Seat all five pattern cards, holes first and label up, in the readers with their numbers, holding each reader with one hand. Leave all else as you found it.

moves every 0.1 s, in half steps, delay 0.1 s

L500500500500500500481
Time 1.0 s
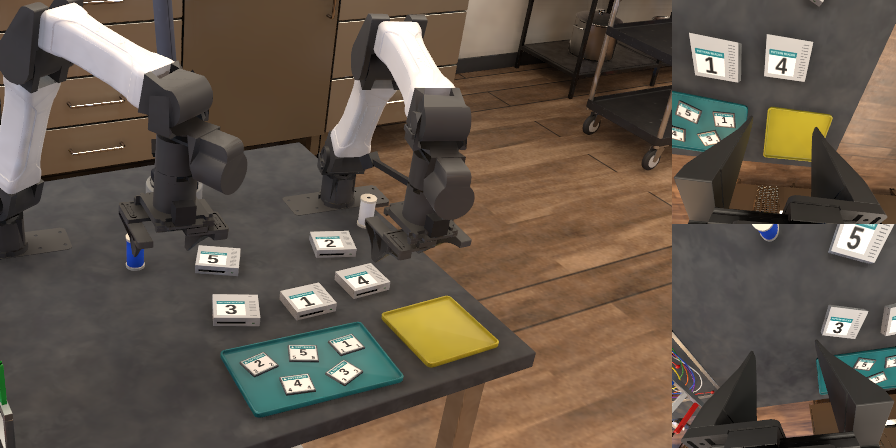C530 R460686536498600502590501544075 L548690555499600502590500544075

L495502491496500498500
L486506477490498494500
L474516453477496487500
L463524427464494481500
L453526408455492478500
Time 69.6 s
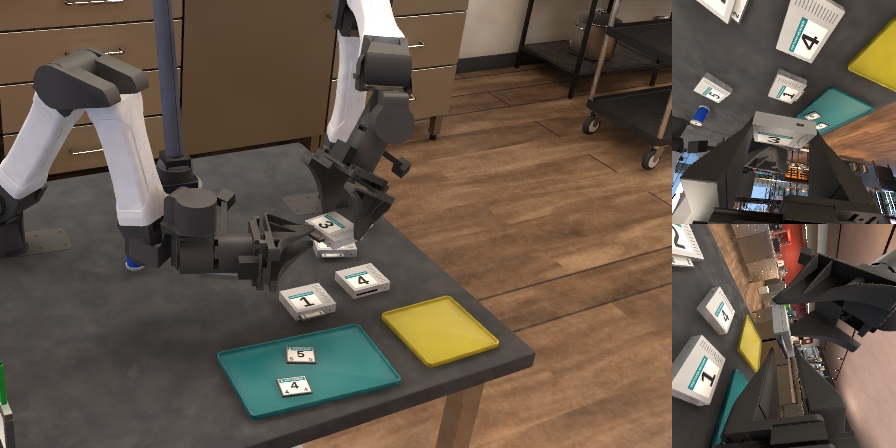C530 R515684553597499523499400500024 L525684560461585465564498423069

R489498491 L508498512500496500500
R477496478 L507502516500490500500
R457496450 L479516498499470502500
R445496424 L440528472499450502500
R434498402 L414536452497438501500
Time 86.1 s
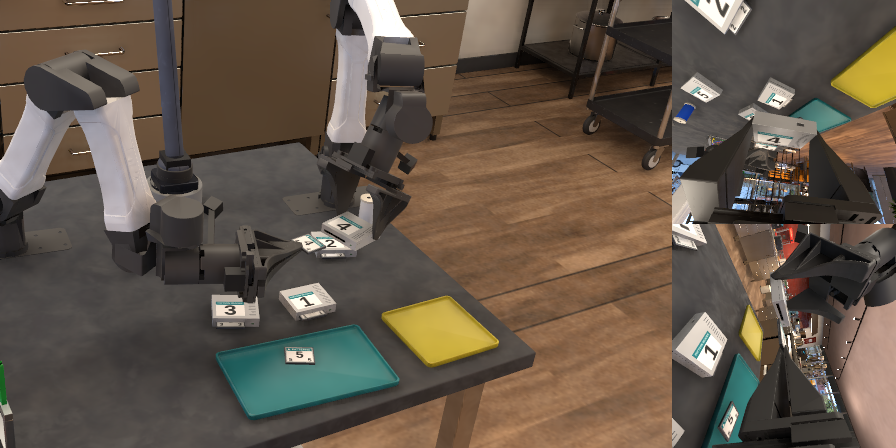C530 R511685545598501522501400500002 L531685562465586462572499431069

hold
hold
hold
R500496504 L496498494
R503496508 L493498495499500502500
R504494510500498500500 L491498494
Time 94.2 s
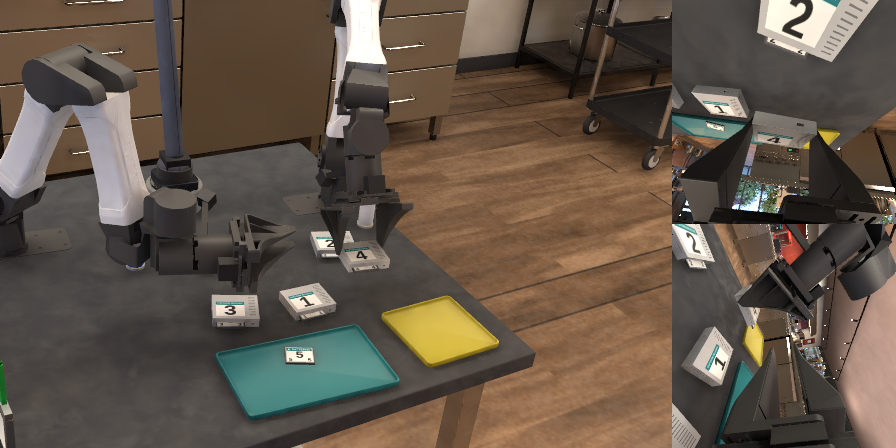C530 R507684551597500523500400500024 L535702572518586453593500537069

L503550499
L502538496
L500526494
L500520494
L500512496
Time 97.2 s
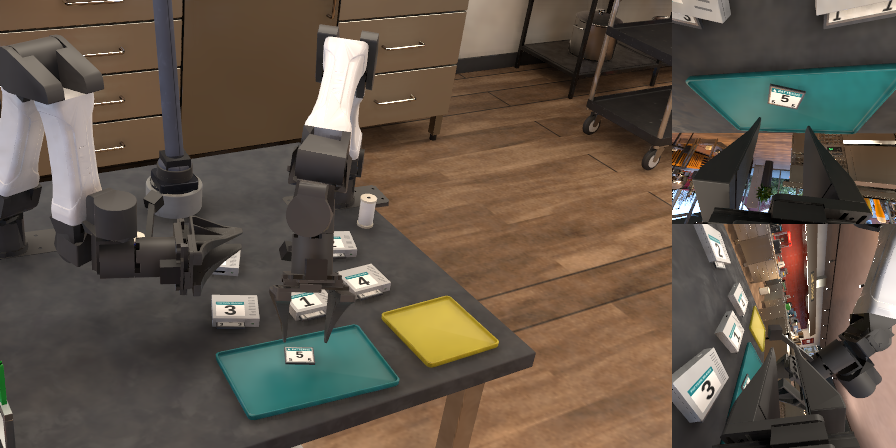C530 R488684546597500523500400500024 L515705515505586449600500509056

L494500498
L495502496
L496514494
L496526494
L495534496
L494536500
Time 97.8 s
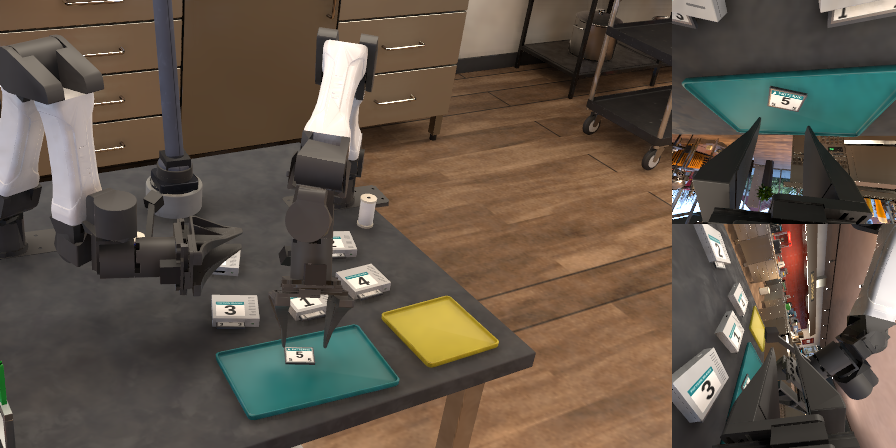C530 R488684546597500523500400500024 L515707514505585448600500509056

L496534500
L496530500
L496522500
L497514503
L498514506502500501482
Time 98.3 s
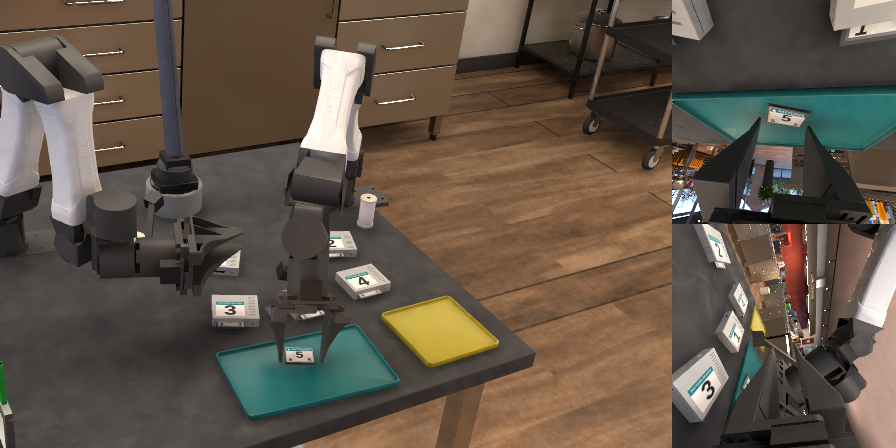C530 R488684546597500523500400500024 L514712513505585448600500509056

L498516506
hold
L497516507504502500493
hold
hold
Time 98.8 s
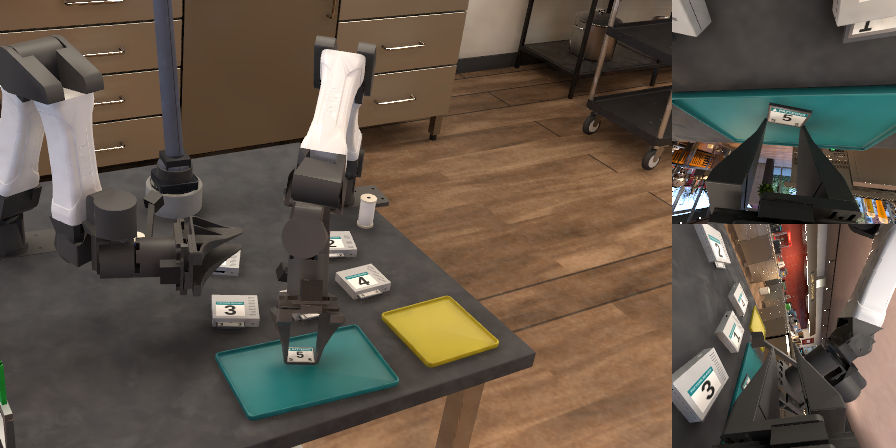C530 R488684546597500523500400500024 L514712513505585447600500509042

L497500507
L498482510
L499450519502510501500
L498420527500522500500
L499408545496538500500
L503420562496550500500
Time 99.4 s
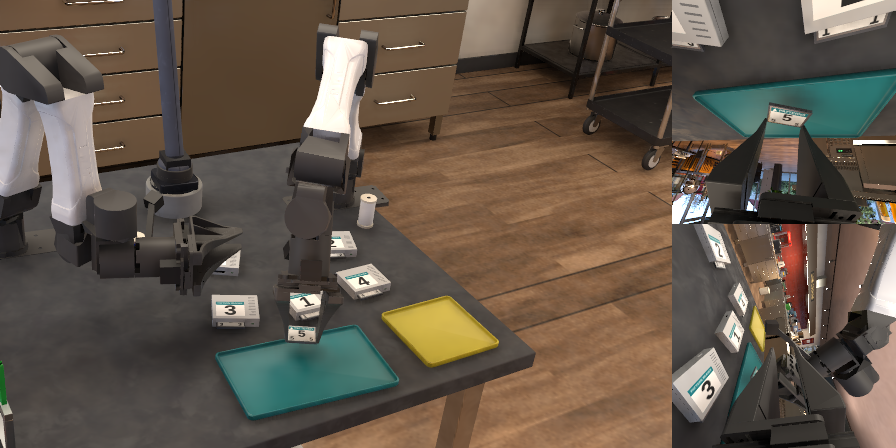C530 R488684546597500523500400500024 L514703517500586449600499499042

L507440578497556501500
R502496501 L507454585498558499500
R514494502 L505460588500558500500
R533492498500498500500 L503460588500558500500
R564492498500494500500 L503462577500552500500
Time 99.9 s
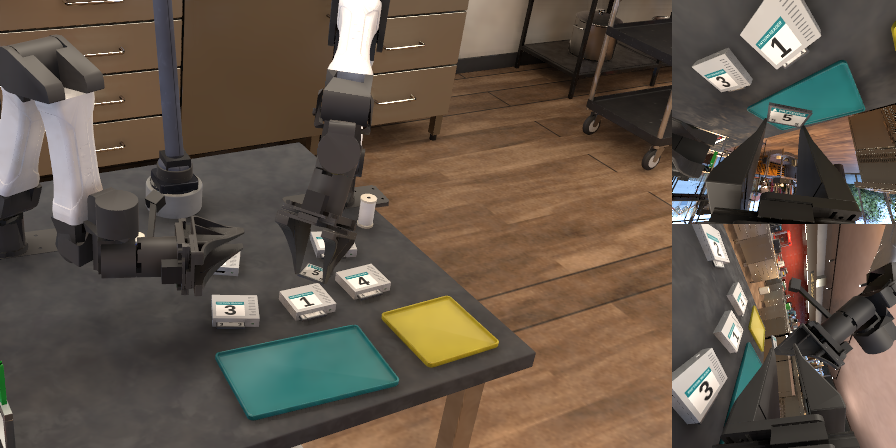C530 R489684546597499524499400500024 L515689536476585453588499453042

R586496496502492501500 L502466564498542499500
R590498497502492501500 L501474546497530501500
R580498500502492501500 L500482532499522502500
R563500500 L499490519
R544502498 L501496509500504500500
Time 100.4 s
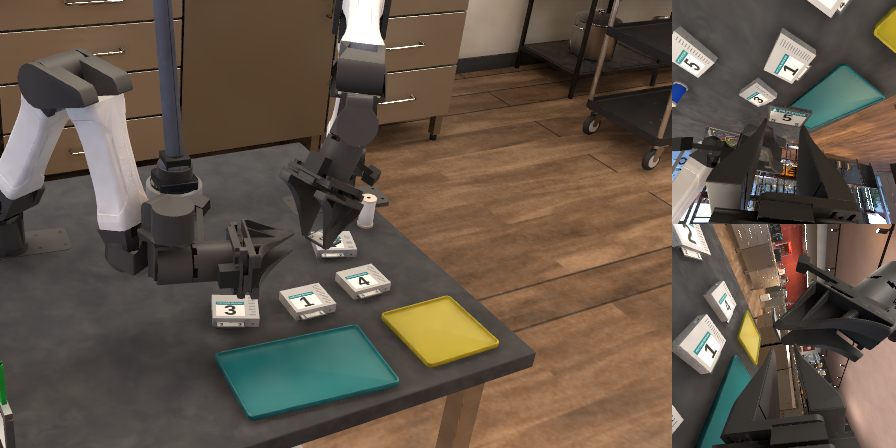C530 R508682545595499530499400500024 L516683548463585462571499429042

R524504499
R511502500
hold
L500496500
R504504502499498502490
R510508508
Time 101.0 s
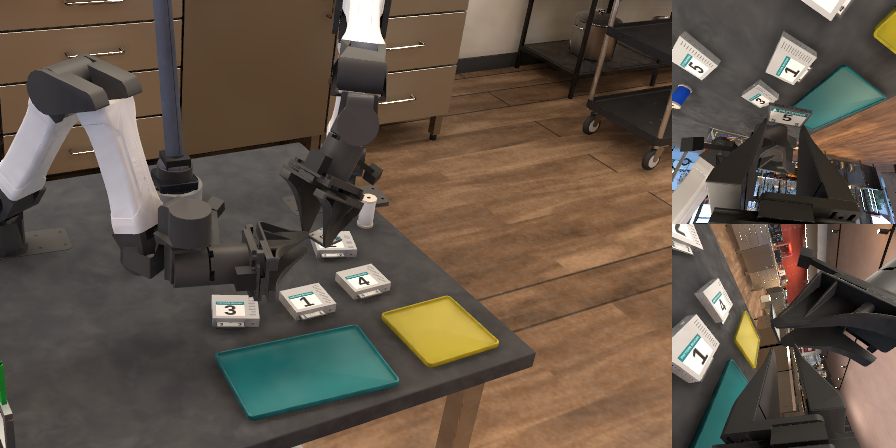C530 R512682545595499530499400500024 L515683549463585462570499429042

R515510517
R516512519
R517510518
R516506513500502500500
R513502512
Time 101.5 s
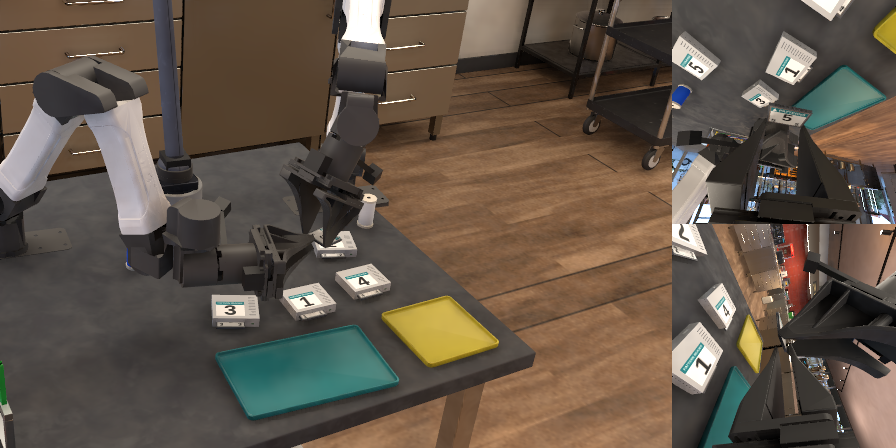C530 R515684549595500531500400500014 L516683549463585462570499429042

hold
R506502502498500499500
hold
R502500501500500500495
hold
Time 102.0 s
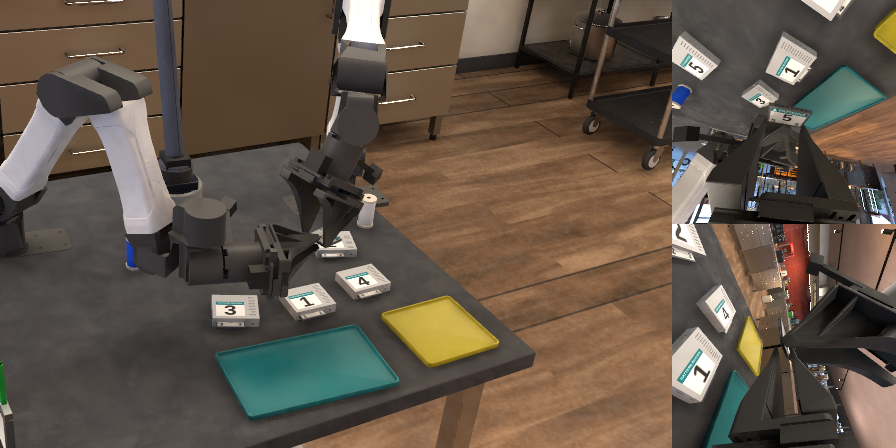C530 R517684550595500530500400500014 L516683549463585462570499429042

hold
hold
R502502501500500500492
hold
hold
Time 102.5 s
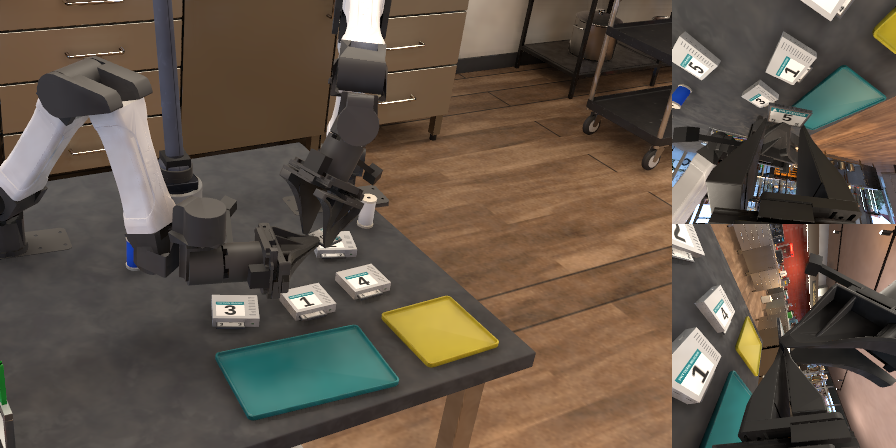C530 R517684550595499530499400500002 L516683549463585462570499429042

hold
hold
hold
L500496500498500499533
hold
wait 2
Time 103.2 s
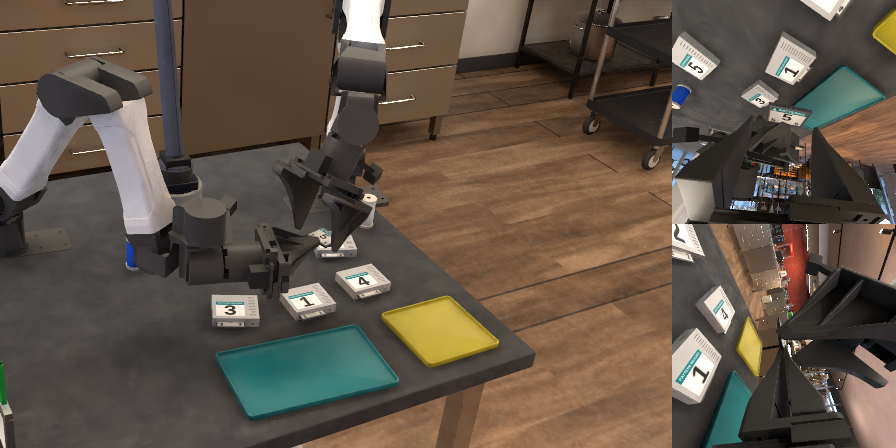C530 R517684550595500530500400500002 L516683549463585462570498429075

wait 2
R495504496 L506494507
R486504486 L517486516500500500500
R476506473 L511490532501492503500
R468502457 L490506552503476503500
R471498454 L457524564504462506500
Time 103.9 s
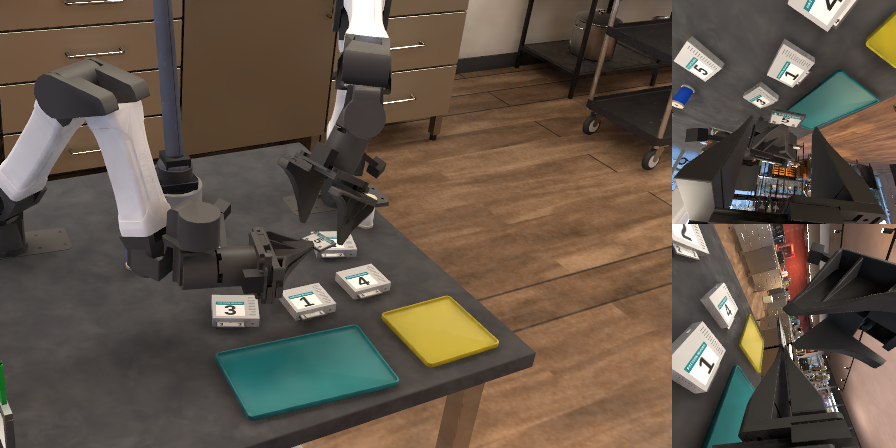C530 R514685546595500530501400499002 L517682553464585461573499432075

R479496461 L427538563504450506500
R490494477 L406548557504444506500
R496496488 L396550555506442507500
L396550555505444509500
L403548553503448508500
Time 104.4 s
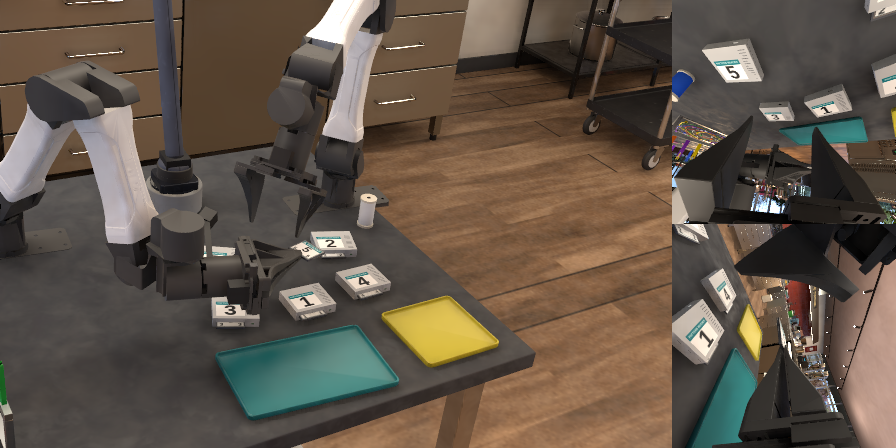C530 R510684540595500530500400499002 L497692568479585452595506469075

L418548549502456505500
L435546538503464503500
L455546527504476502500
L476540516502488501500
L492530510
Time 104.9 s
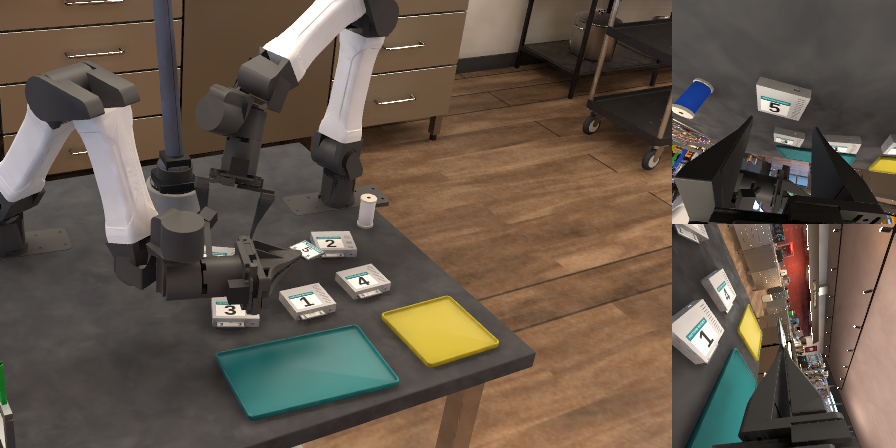C530 R510684540595500530500400499002 L480703577490586449599511500075

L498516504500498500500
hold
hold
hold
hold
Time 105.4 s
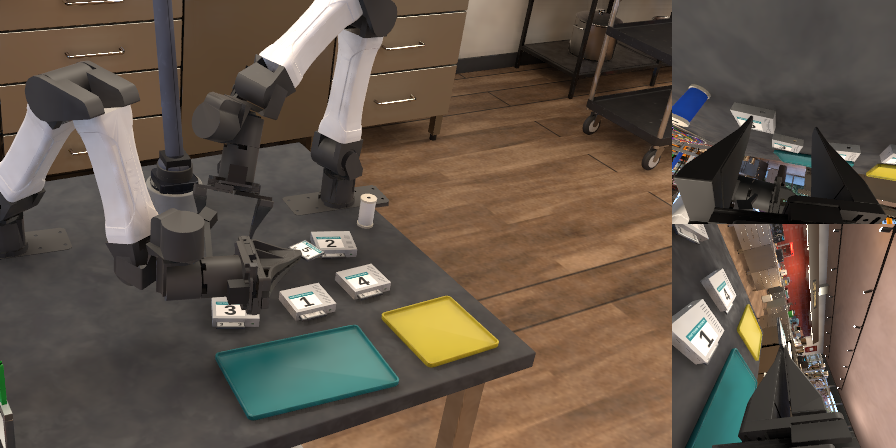C530 R510684540595500530500400499002 L479705578491586449599511501075

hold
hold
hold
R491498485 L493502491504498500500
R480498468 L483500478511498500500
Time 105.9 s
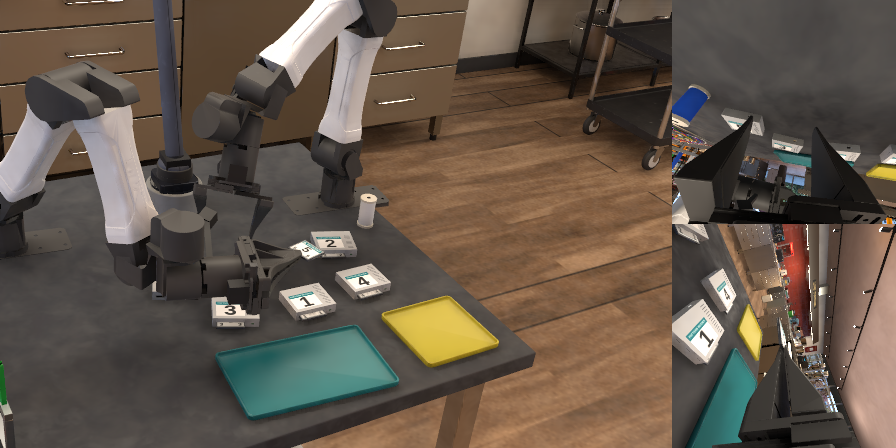C530 R510684539595500530500400499002 L479705577491586449599511501075

R464500440 L465492458521496502500
R452500420 L456484443527492502500
R443502406 L450484437531490504500
R440504402 L452490442532492502500
R444504415 L462500450530494501500
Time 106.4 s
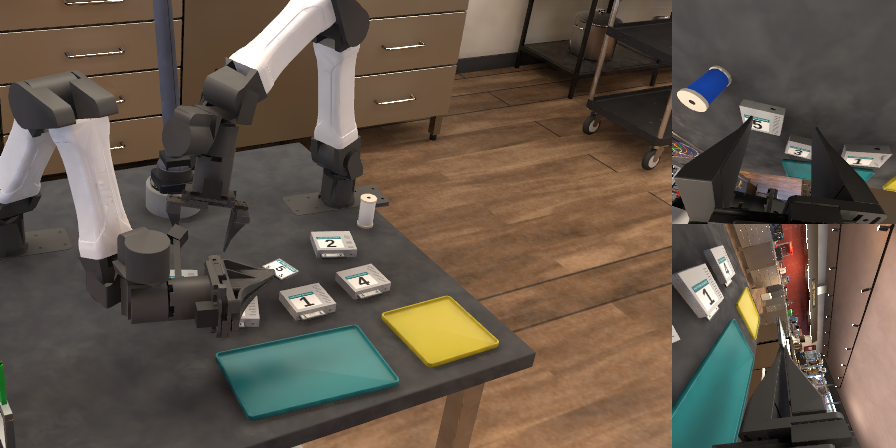C530 R499684522595500530500400500002 L469702566491594466599513508075

R452502431 L470510458523494501500
R465500449 L481520473515494500500
R476500462 L490522487509498499500
R487500478 L497516497
hold
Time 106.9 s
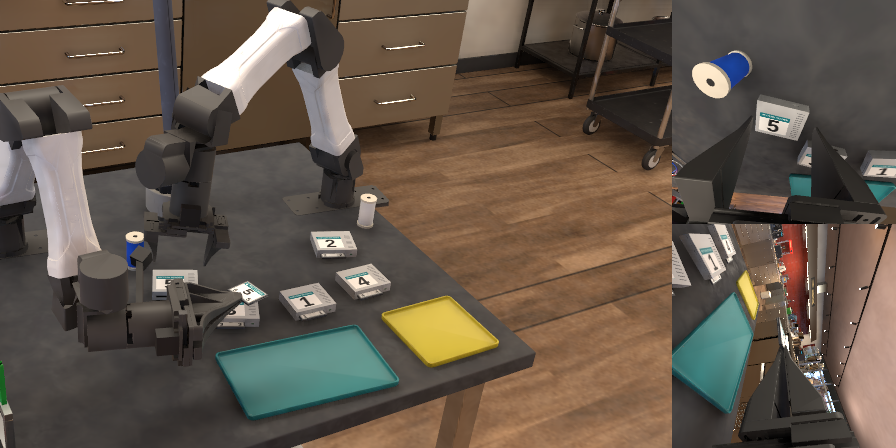C530 R490684508595500530500400501002 L464706559491598480599511513075

hold
hold
L497510497501498503500
L495518496
L493524495
L491524496
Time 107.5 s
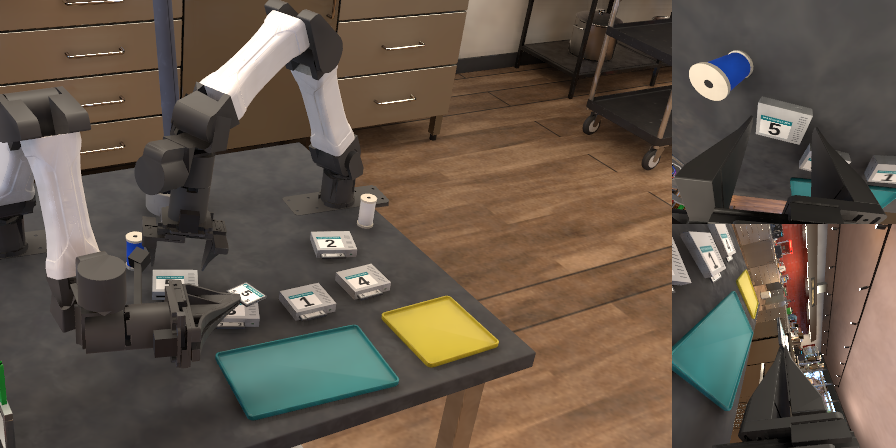C530 R490684508595500530500400501002 L463707558490597480598512513075

L493522497502498496500
L494520498503500493500
L498520499503500486500
L503520499502500484500
L504514500501500487500
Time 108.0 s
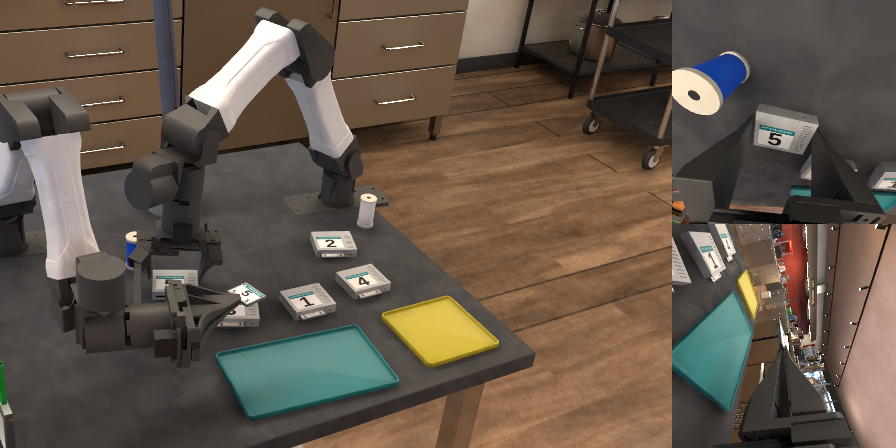C530 R490684508595500530499400501002 L462712557497598481599506514075

hold
hold
L498502499500500500460
L498502499500500500460
L498502499501500498460
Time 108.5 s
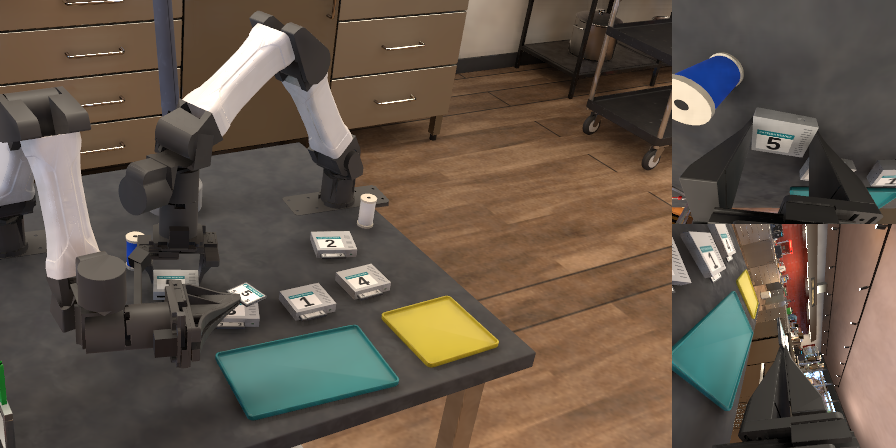C530 R490684508595500530500400501002 L463713557500598482599502514069

L498504499501500498490
L498502499500500500490
L497502501500500500490
L500504500
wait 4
L499486502
L501466503
L513440501500506500500
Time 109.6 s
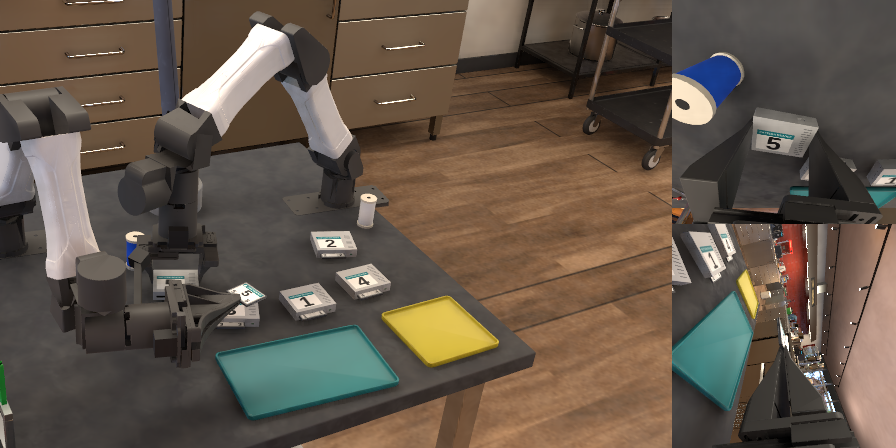C530 R490684508595500530499400501002 L462713557501598482599502514069

R499502502 L528422500497514501500
R507502514502502501500 L561424503497526503500
R517504528 L597442505497536503500
R526500547502504501500 L620460508497544501500
R534492559500506500500 L627468512498546499500
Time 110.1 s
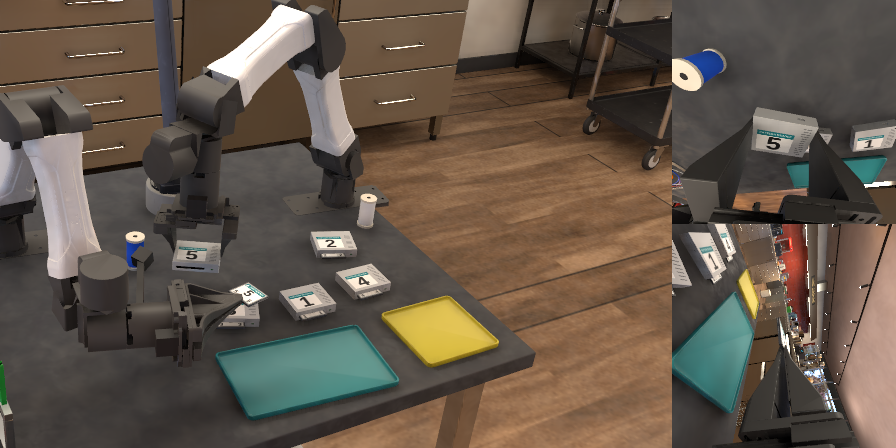C530 R492685510596500529500400500002 L474699558498598482600502498069

R537490563500508500500 L627468512498548499500
R539492563500508500500 L625464512498548499500
R537496563500508500500 L623464511498548499500
R536496560498506499500 L620466514498546499500
R537498558498506499500 L613468513500544500500
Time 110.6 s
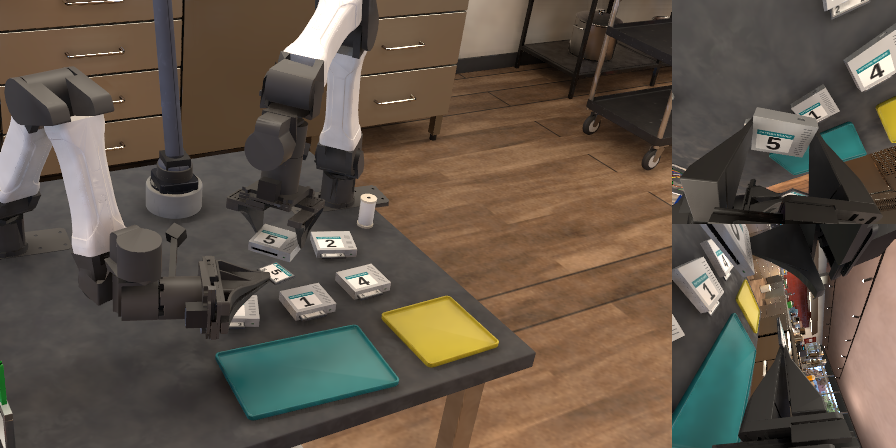C530 R501685525597501524501400499002 L506691560492598483591500459069

R539496559501506498500 L604470514500540500500
R540498561501508498500 L582472505499536502500
R537496563 L559476494497530501500
R530496553498506499500 L528480483496520500500
R521494539 L503490482
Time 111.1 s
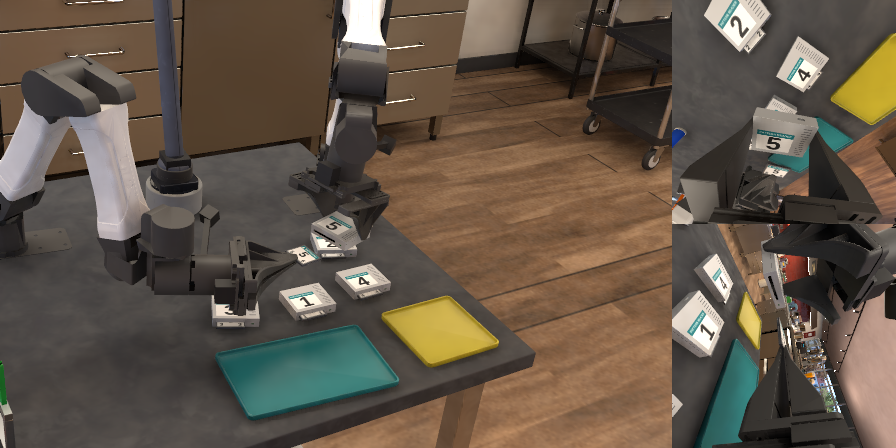C530 R510685540598501518501400498002 L529685562487598487573500431069

R513494522 L494496487
hold
hold
hold
R503496503 L494498498
R505496509499500497500 L492498499500498500500
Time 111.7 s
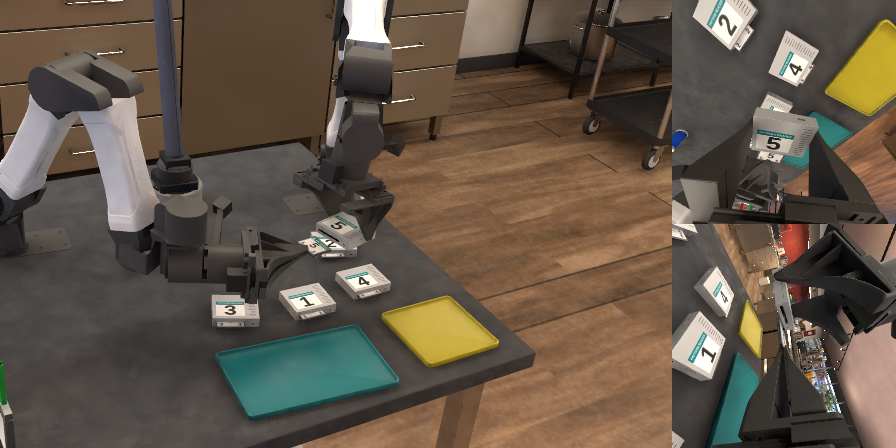C530 R513685545599501517501400498002 L529684560487598486570499429069

R504494510 L492498499
R504492512499498497500 L494500500499498502500
R502494512 L494500500499498502500
R502492512 L492500499500498500500
R503490510500498496500 L494498500
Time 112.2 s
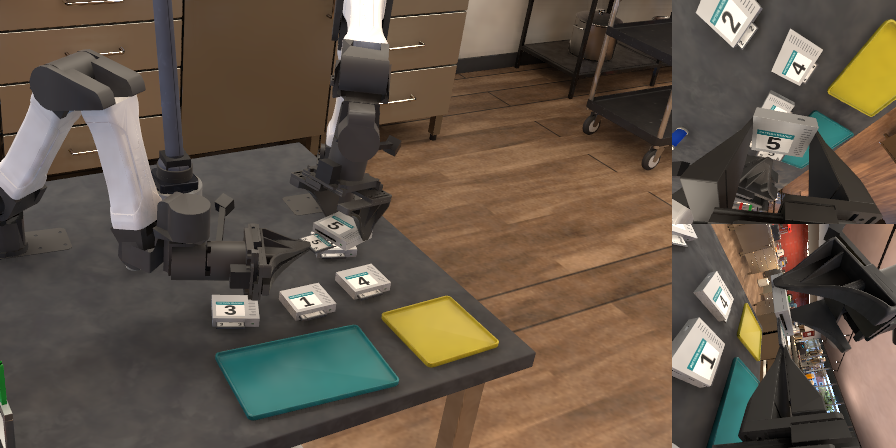C530 R514685547598500517501400499002 L528684560487598486571499430069

R504488510 L494498500500500500500
R505486509500498496500 L494498498498500499500
R503484508502498494500 L495498496498500499500
R503480510 L495498496498500499500
R504478510500498494500 L497498497499500497500
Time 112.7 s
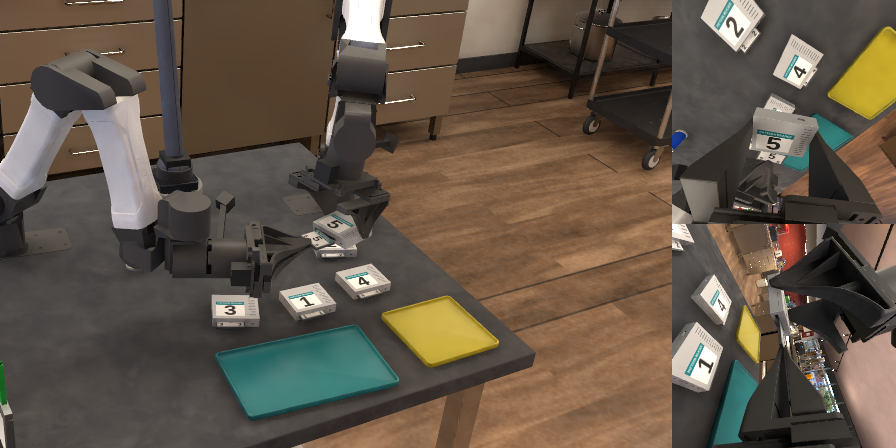C530 R514684548598499518499400497002 L528684561489599488572499430069

R504476510499498491500 L497498497499502497500
R503476510499496491500
R500480511499496493500 L498500488497502503500
R498486510496494494500 L502502486494504504500
R495492511495492496500 L500502485493506506500
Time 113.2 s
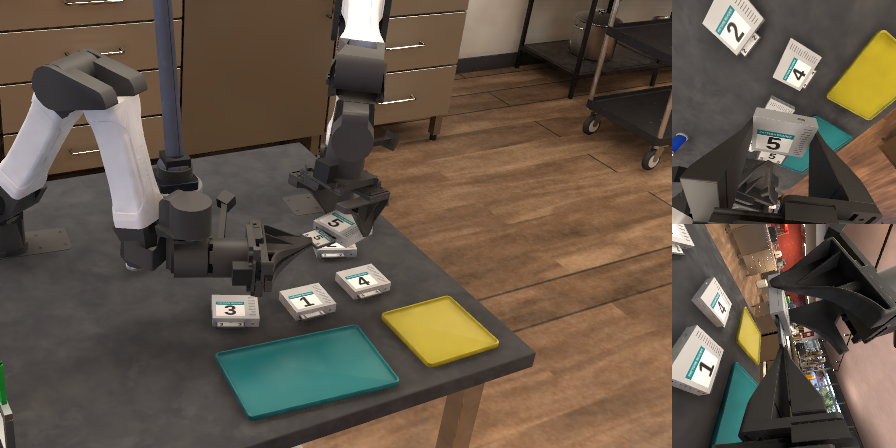C530 R514684549598499518499400497002 L528684562491599489571499430069

R495496513494492498500 L500500483493506506500
R497494514496492498500 L500500485494508504500
R496496509498494499500 L499498487496510500500
R496496509502492501500 L498498488494510498500
R497494512 L494498487494510500500
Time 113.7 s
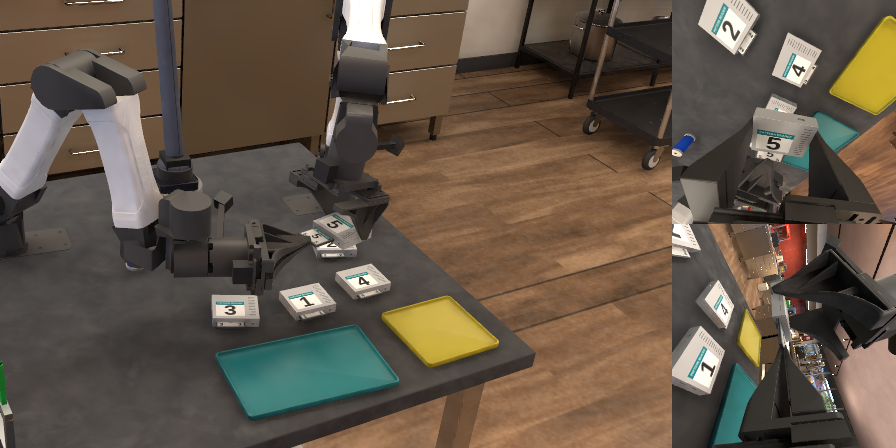C530 R513684550598499521499400499002 L528684561487599489566500425069

R499492519501492498500 L484496481492508503500
R503490520499494497500 L474494474489504506500
R506490528497492497500 L464494466485502511500
R504492532499490497500 L465494464483502510500
R504492527 L472494467
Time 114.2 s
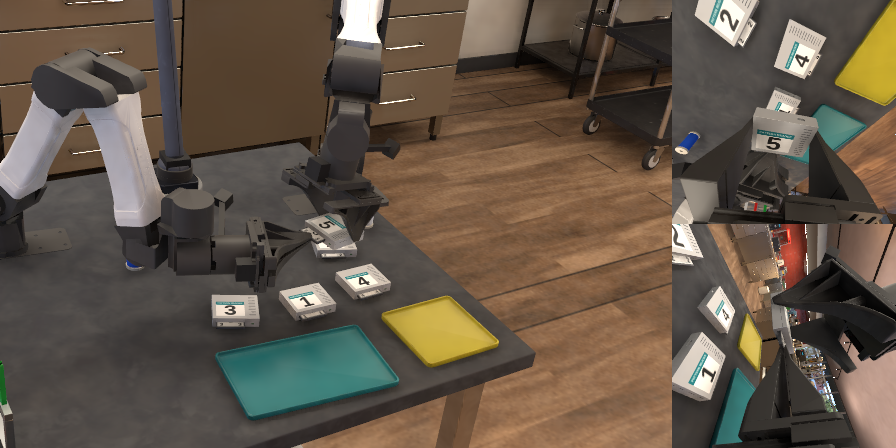C530 R514684552597499524499400499002 L525684559485598487564499423069

R505492526499492497500 L475494466485502509500
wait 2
R505492536499488497500 L462490450477504514500
R505492547499486497500 L451484435470506520500
R506490559498482495500 L439478417464510526500
R506490569498478495500 L425472398455512531500
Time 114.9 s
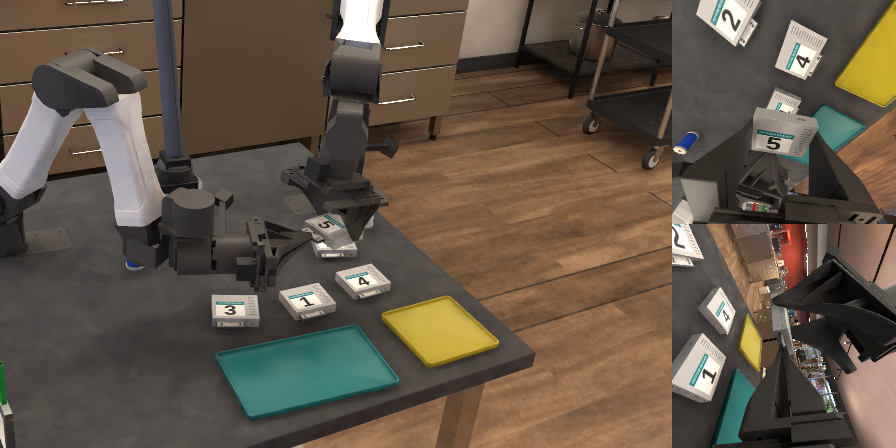C530 R514683553597499524499400499002 L524684559485598486564499424069

R506488582498474495500 L409464379446516538500
R504486592498470495500 L396456363439518544500
R504488597497468497500 L391450354434520547500
R504488601497466497500 L385446348431520548500
R504488601 L383444347430520549500
R504486601498466495500
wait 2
R503486590498470495500 L400454364438518542500
R504486575497474497500 L415464384446514537500
R506488561497480497500 L437474410459510527500
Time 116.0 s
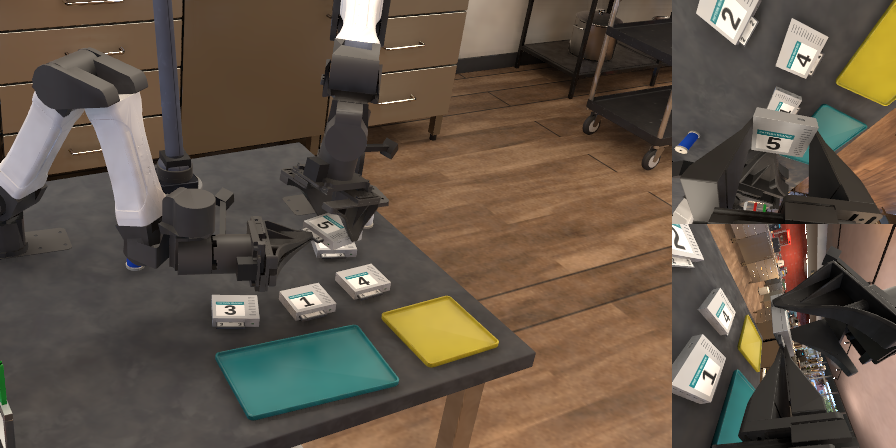C530 R514683554597499524499400499002 L524684559484598486564499423069

R506490543499486497500 L456484437471506518500
R505490526499492497500 L475490466485502511500
R501492507499498497500 L492494493495500502500
R500494494501504498500 L504496512504498495500
R500496485501506498500 L513498527511496489500
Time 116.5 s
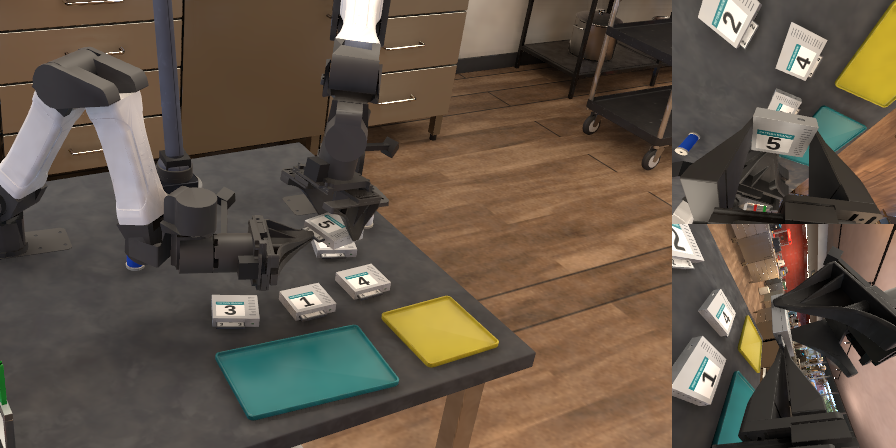C530 R515684553597499523499400499002 L525684560486598488564500423069

R500496483 L514498529513496490500
hold
R501496487501506498500
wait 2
R502496496501502498500 L503500508503498497500
R502496505499500497522 L495500496497500501500
